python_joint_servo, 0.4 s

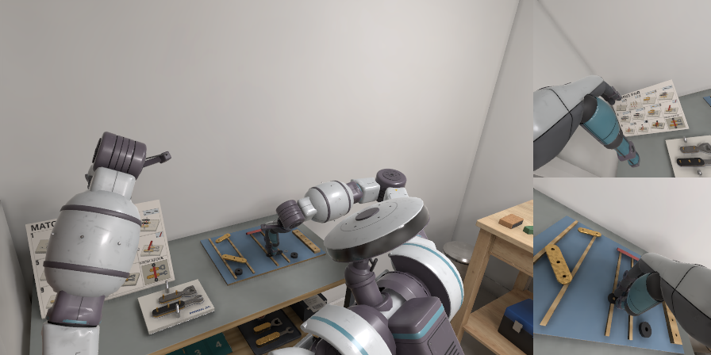R joints 143 53 -103 130 63 -93 103, 663 -196 36, -2 0 -100, 88 -47 -1, 0, tips 21 49 153, 34 66 154, 9 66 153. L joints 145 68 -54 105 82 -97 38, 659 397 449, 24 -8 -97, -97 -4 -24, 119, tips 22 14 152, 30 -130 154, 6 -130 154. Torso joints 268. Base. Camera -163 690 884, 64 -65 -40, -70 -71 3
right.servo_j([2.503, 0.933, -1.790, 2.262, 1.100, -1.629, 1.803])
right.gripper.move(0.000)
right.move_thumb(0.021, 0.049, 0.153)
right.move_index(0.034, 0.066, 0.154)
right.move_middle(0.009, 0.066, 0.153)
left.servo_j([2.531, 1.181, -0.945, 1.841, 1.429, -1.686, 0.664])
left.gripper.move(0.119)
left.move_thumb(0.022, 0.014, 0.152)
left.move_index(0.030, -0.130, 0.154)
left.move_middle(0.006, -0.130, 0.154)
torso.move(0.268)
base.move(0.000, 0.000, 0.000)

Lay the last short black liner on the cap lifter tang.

right.servo_j([2.524, 0.934, -1.760, 2.253, 1.138, -1.649, 1.780])
right.move_thumb(0.022, 0.054, 0.151)
right.move_index(0.033, 0.062, 0.153)
right.move_middle(0.009, 0.064, 0.153)
